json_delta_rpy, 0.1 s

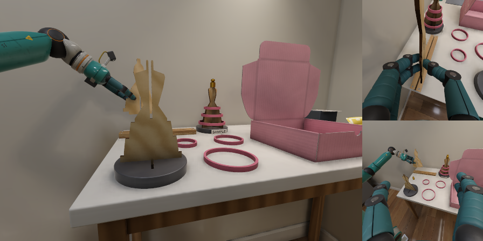R 336 -187 371, 70 65 -29, 67 -74 -6, 126, tips 0 -75 146, 12 74 147, -12 74 147. L 671 255 144, 52 -63 -58, -78 -62 -3, 0, tips 0 7 145, 12 -9 147, -12 -8 146. Base. Head 8 8. Camera 183 13 133, 98 14 -14, 14 -99 0

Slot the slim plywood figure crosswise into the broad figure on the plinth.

{"left": {"position": {"x": -0.8, "y": -0.9, "z": 2.8}, "rotation": {"roll": -0.2, "pitch": -0.1, "yaw": 0.9}}}
